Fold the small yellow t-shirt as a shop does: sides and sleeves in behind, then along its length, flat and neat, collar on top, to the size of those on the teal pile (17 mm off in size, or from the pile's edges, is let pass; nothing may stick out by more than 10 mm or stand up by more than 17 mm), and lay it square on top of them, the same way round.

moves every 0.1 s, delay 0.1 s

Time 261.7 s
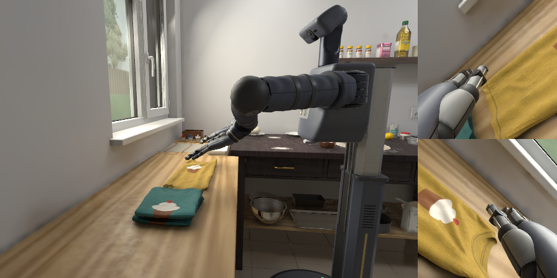C510 R518569555484598506402483513029t555604575i527643597m504653602r482645597l460623585e587499616 L507569474482598498598518487030t555396574i527356597m504346602r482355597l461379588e527503395

R516523499498499507500 L515523499503500506500
R513523499498499505500 L513523499503500505500
R511523499499500503500 L511523500502501503500e502518504
R510523499500500502500 L509524500e501515506
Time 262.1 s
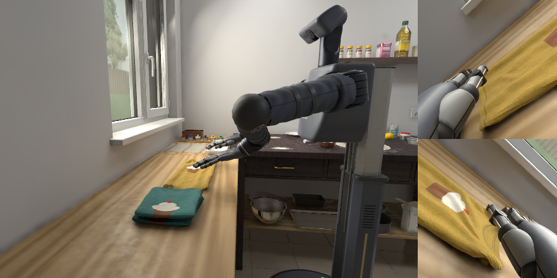C510 R524579554475597503404474512029t555604575i527643597m504653602r482645597l460623585e591506617 L514579473473596503596527488030t555396574i527356597m504346602r482355597l461379588e528512396

R508523499 L507524500e502515506
R507522499 L506523500e502514505
R506521499 L505521500e502513505
R504519499 L504519500l500501501e502512505
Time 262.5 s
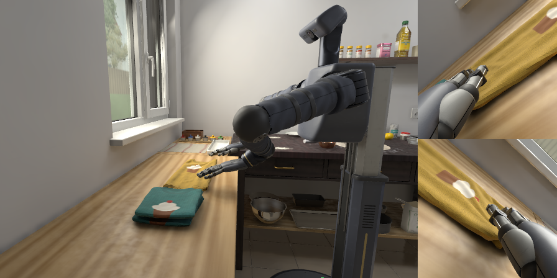C510 R527589554473596504404473512029t555604575i527643597m504653602r482645597l460623585e589511615 L516589473473596503595527487030t555396574i527356597m504346602r482355597l461379588e529518399

R502515500 L502515500l500498497
R502511500 L502511500
R501507500 L501507500
R501505500 L500506500
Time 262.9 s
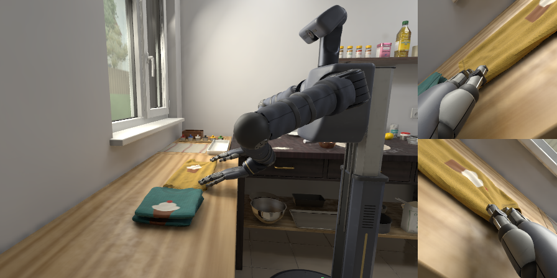C510 R528595554473596504405473512029t555604575i527643597m504653602r482645597l460623585e588514614 L517595474473596503595527487030t555396574i527356597m504346602r482355597l461380589e529522400

R500506500 L500506500
R500507500 L500506500l499498497
R500506500 L500506500
R500504500 L500504500
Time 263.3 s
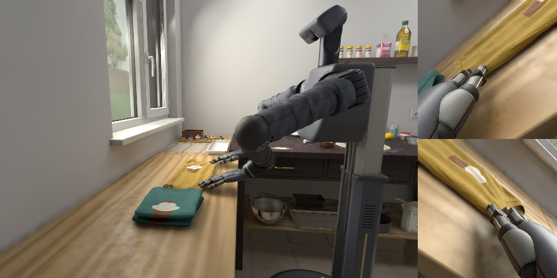C510 R528597554473596504405473512030t555604575i527643596m504654602r482645597l460623585e588515614 L517598474473596503595527487030t555396574i527356597m504346602r482355597l461379588e530523400

R500503500 L500503500
Rr500499500 L500502500500500500500m500501501
Ri500500501m500499501
R500501500 Lm500502502
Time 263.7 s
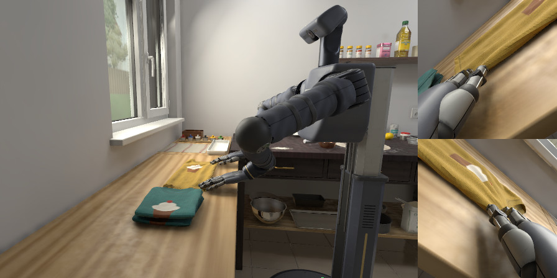C510 R529598554473596504405473512030t555604575i527644596m504654601r482645597l460623585e588516614 L517598474472596504595528487030t555396574i527356597m504345601r482355597l461380588e530524400

Rm500498502 L500501500
Ri499499502 Lm500503502
hold
R500501500 L500502500m500503503
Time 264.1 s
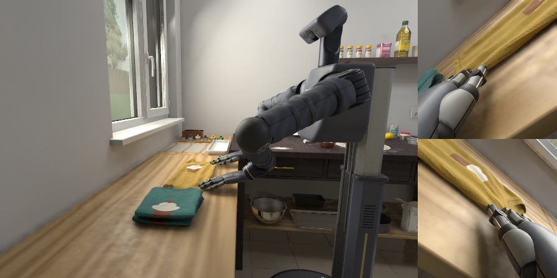C510 R529598554473596504405472512030t555604575i527644596m504654601r482645597l460623585e588516614 L517598474472596503595528487030t555396574i527356597m504346601r482355597l461380588e530524400

R500502500i500498501m500498503
R500503500 L500503500i500501501m500503504r500500501
R500504500 L500503500m500503504
Rm501497504r500500501 L500503500
